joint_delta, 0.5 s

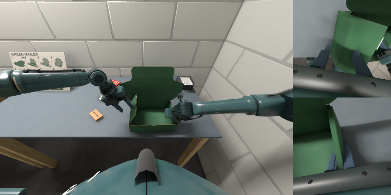R joints 85 42 -112 114 -140 62 -91, 487 -150 26, 53 4 -85, 5 -100 -1, 9. L joints 98 45 -107 104 105 -56 57, 458 108 120, 3 -41 -91, 5 -91 41, 53. Torso joints 373. Base. Head 0 42. Camera 113 0 508, 74 0 -67, 0 -100 0

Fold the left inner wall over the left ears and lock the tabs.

R498498499499493501502491 L500407419552181564796501 B500500500
